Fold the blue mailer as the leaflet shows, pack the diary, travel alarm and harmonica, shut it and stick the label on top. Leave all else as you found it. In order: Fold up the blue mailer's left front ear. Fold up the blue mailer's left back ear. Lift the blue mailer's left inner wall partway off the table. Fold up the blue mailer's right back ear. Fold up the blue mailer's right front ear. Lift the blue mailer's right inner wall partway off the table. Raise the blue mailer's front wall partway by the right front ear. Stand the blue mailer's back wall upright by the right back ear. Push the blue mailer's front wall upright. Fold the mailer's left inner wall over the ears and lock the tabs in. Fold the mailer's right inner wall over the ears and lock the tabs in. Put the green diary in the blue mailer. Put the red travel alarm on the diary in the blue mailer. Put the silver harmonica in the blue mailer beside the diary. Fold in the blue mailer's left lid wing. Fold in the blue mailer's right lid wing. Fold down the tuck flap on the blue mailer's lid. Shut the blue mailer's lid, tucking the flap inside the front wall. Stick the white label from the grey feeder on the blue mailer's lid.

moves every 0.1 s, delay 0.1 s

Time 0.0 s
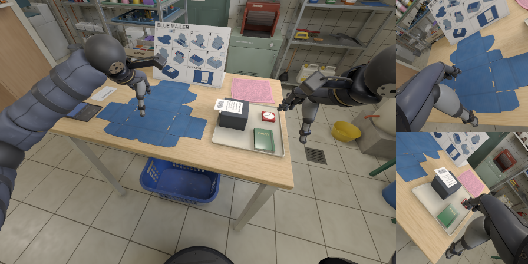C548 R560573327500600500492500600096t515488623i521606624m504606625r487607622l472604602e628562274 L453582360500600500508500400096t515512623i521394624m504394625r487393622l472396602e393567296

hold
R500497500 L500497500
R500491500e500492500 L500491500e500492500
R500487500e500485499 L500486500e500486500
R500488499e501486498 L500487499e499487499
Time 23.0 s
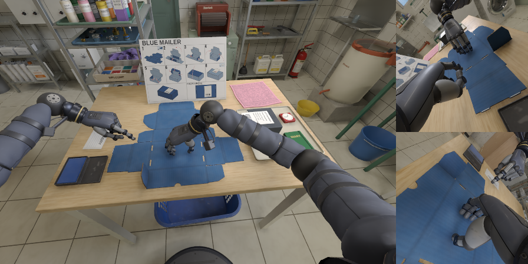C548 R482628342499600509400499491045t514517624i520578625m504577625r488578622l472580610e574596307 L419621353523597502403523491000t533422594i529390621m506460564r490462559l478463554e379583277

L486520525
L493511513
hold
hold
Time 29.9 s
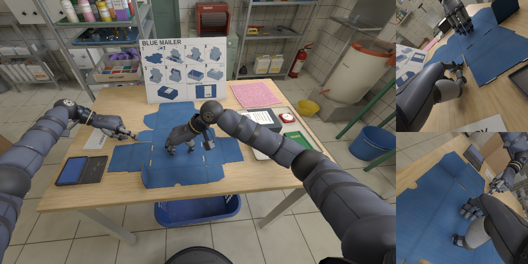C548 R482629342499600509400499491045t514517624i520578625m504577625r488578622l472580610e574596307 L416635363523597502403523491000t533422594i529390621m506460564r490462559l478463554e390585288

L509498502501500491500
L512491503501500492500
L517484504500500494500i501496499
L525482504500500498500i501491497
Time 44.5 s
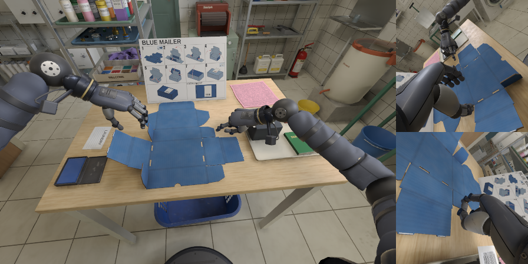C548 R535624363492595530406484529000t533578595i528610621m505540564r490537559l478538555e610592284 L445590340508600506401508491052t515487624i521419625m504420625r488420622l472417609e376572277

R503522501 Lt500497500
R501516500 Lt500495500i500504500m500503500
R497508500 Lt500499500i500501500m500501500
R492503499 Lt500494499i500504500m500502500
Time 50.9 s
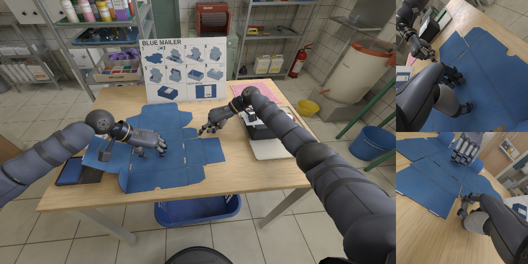C548 R515634373482598498402482487000t533578595i529611621m505540564r490537559l478538555e577591309 L454628338500600510401501486045t515483624i521423625m504422625r488422622l472420609e379586274

R491502501
Ri500499500
R496501501499499500500i499499500 Lt501501500
R496497501499499501500i499500500
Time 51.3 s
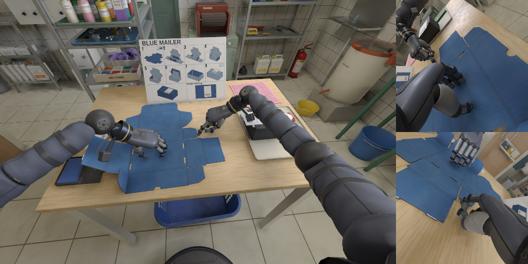C548 R513633373482598498403482487000t533578595i529605623m505540564r490537559l478538555e576591310 L454628338500600510401501486045t515483624i521424625m504422625r488422622l472420609e378586274

R496494502499500503500i500503499
R495491502499501504500i501506498 Li500491501
R494491501499500505500i500508497e502498500 Lt501501501
R492491501500500505500i500510497
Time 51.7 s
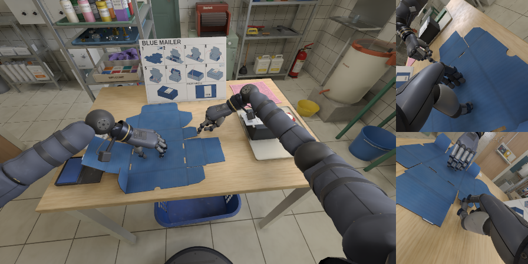C548 R511630373477597497404477487000t533578595i528602624m505540564r490537559l478538555e575591310 L454628338500600510401501487046t515484624i521424625m504422625r488422622l472420609e378586274

R501497502500500501500i500511496
R512506504500500497500 Li500490500
R514514504500500496500i501508497 Lt501501500
R507519503500500497500 Li500490500
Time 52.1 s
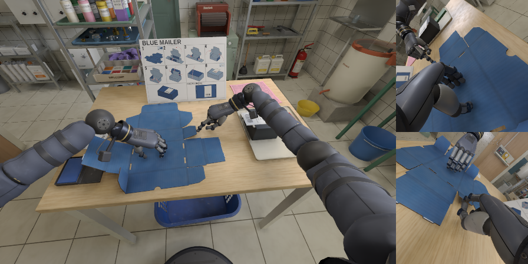C548 R514630373477597497404477487000t533578595i528612620m505540564r490537559l478538555e577590310 L454628338499600510401501486045t515483625i521422625m504422625r488422622l472420609e379586274

R502516501500500498500i501499501
Ri500496502
R500502502i500496501
Ri500496501 Lt501502500i500492501
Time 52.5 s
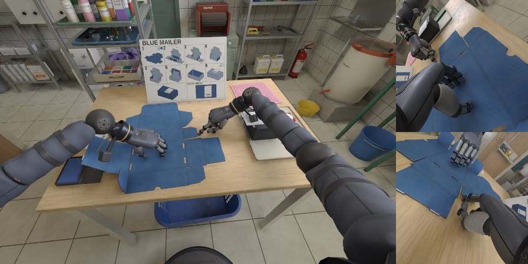C548 R515634373479598497403479487000t533578595i529612621m505540564r490537559l478538555e577591309 L454628338499600510401501487046t515483624i521422625m504422625r488422622l472420609e379586274

hold
R495502501500500501500 Lt501503501
R490503500499500503500
R489501500499500506500i499498501 Li501492501
R492498501499500509500
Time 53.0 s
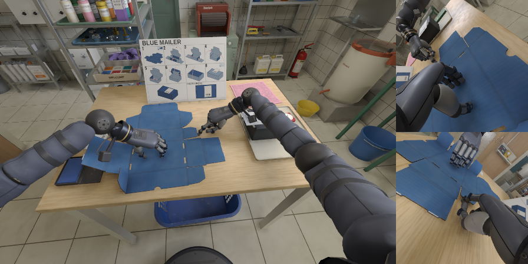C548 R513634373477597497404477487000t533578595i529608622m505540564r490537559l478538555e576592309 L454628338499600510401501487046t515483624i521422625m504422625r488422622l472420609e379586274

R489492501498500509500
R484485500499500507500
R477482499i500505498 Lt500502500
R473483498500500498500i500505498
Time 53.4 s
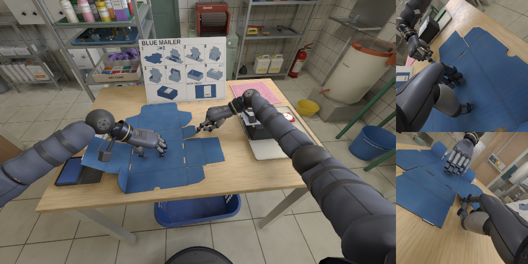C548 R508630372465594495407465487000t533578595i528605623m505540564r490537559l478538555e574593309 L454628338499600510401500486046t515484625i521423625m504422625r488422622l472420609e378586274

R468487498500501491500i500506498
R465492497501501486500i500506498e485486512 Lt500502500
R465499497502500484500i500505498e482484512
R469505497502500484500
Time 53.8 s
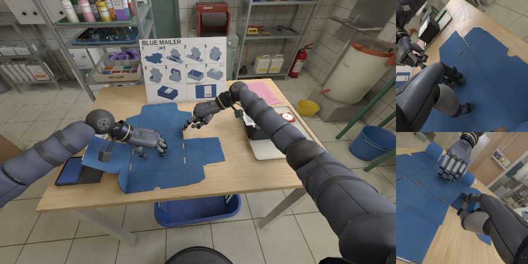C548 R496624371475597496404475487000t533578595i528610622m505540564r490537559l478538555e569590312 L454628338500600510401501486046t515484625i521423625m504422625r488422622l472420609e379586274

R476512498502500487500i501503499 Lt500502500
R484516499502500490500
R492513501i501500500
R497505502500500498500
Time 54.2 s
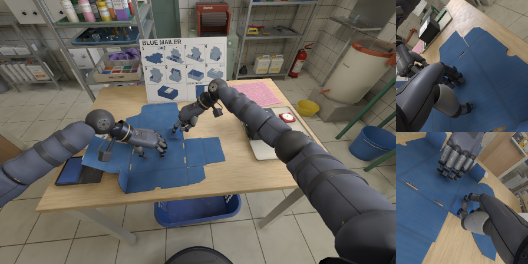C548 R487628369495600499401495487000t533578595i529613620m505540564r490537559l478538555e561586315 L454628338500600510401501486046t515484624i521423625m504422625r488422622l472420609e379586274

R500490502500500501500
R502474502499500503500i500498500
R512463504499500505500i500498501
R523461504499500508500
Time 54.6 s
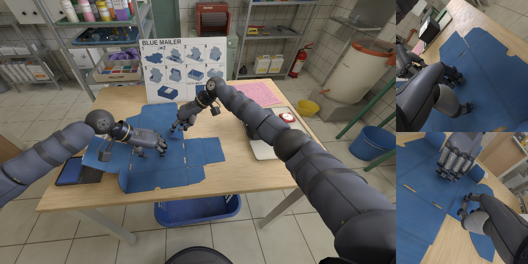C548 R486624369494600499401494487000t533578595i529612620m505540564r490537559l478538555e561585316 L454628338500600510401501486046t515484624i521423625m504422625r488422622l472420609e379586274

R531474494499500508500i499499501
R533492480498500507500
R534504465498500505500e550519474
R535508454499500504500e555519467
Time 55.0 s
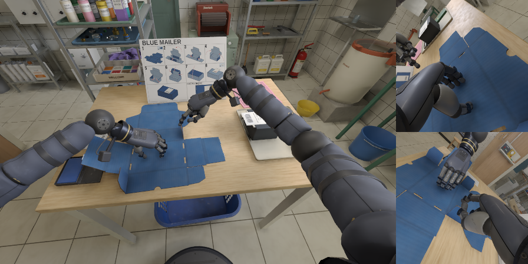C548 R497612366484599499402484487000t533578595i529610621m505540564r490537559l478538555e575586313 L454628338500600510401501486046t515484624i521422625m504422625r488422622l472420609e379586274

R534512453499500503500e551516464
R530516457498499502500
R527522461
R525527463499500501500 Lt499502501
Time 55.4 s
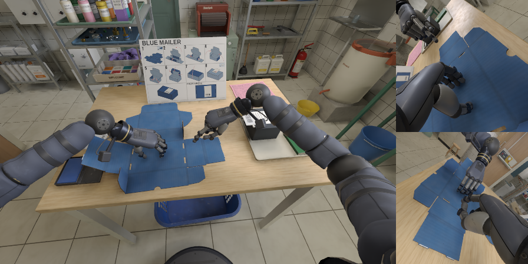C548 R511616346479598498403479487000t533578595i528610622m505540564r490537559l478538555e596593298 L454628338500600510401501486046t515484624i521423625m504422625r488422622l472420609e378586274

R522527468499500501500
R518525474 Li500492500
R511517484
hold
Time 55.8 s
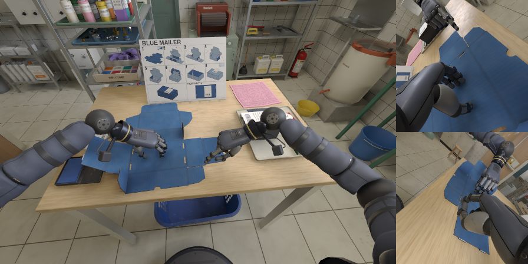C548 R521627332478598498403478487000t533578595i528610622m505540564r490537559l478538555e608596284 L454628338499600510401501486046t515483625i521423625m504422625r488422622l472420609e378586274

Lt500503500
Li501493501
hold
hold
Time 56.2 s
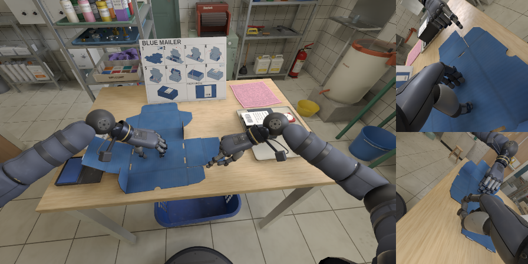C548 R522628330478598497403478487000t533578595i528610622m505540564r490537559l478538555e609596282 L454628338499600510401501486046t515484624i521422625m504422625r488422622l472420609e379586274

R500501502 Li501493501
R500502503
hold
R499502503
hold
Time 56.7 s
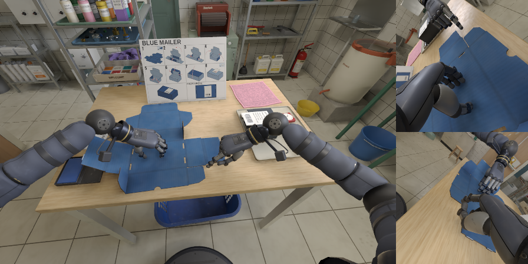C548 R522629330478598497403478487000t533578595i528610622m505540564r490537559l478538555e609596282 L454628338500600510401501486046t515484624i521423625m504422625r488422622l472420609e379586274

hold
R497511501500500498500
R494519501501500495500
R491515501
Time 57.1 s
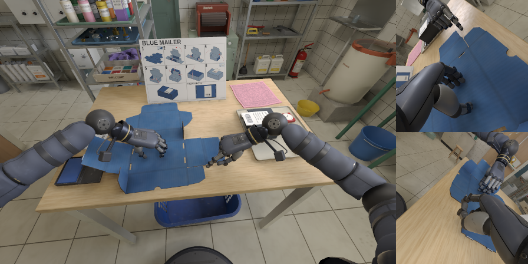C548 R521630330479598497403479487000t533578595i528610622m505540564r490537559l478538555e608597282 L454628338500600510401501486046t515484624i521423625m504422625r488422622l472420609e379586274

R490506501500500498500
hold
R496503501i500503499
R496500501500500500500 Lt500501500
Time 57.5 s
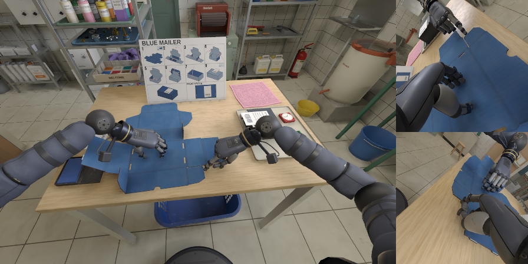C548 R518633330482598498403482487000t533578595i529606623m505540564r490537559l478538555e606598284 L454628338500600510401501486047t515485624i521423625m504422625r488422622l472420609e378586274

R496496501500500502500i500505498
R495493501499500503500
R494490500499500504500 Li501492501
R492490500499500505500
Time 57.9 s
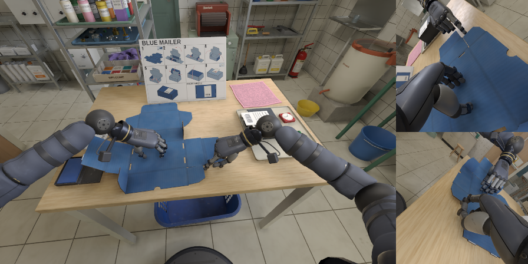C548 R518632330479598497403479486000t533578595i529603623m505540564r490537559l478538555e606598283 L454628338500600510401501486047t515485624i521423625m504422625r488422622l472420609e378586274

R493492500499500504500i500511497 Lt500500501
R502499502499501500500i500512496
R512507503500501497500i501516494
R511516503500500496500i501513494
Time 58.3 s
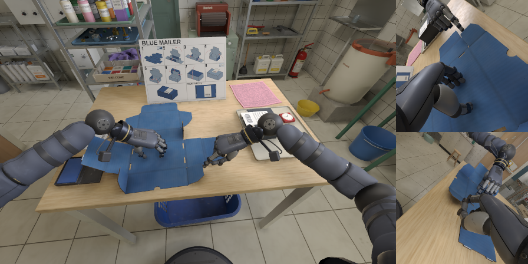C548 R517628330475597496404475487000t533578595i528604623m505540564r490537559l478538555e606598283 L454628338500600510401501486046t515484625i521423626m504422625r488422622l472420609e378586274

R506519503500500496500i500504498
R501513502i500496502 Li501493500
Ri500494503 Lt500501500
R500502501i500497501
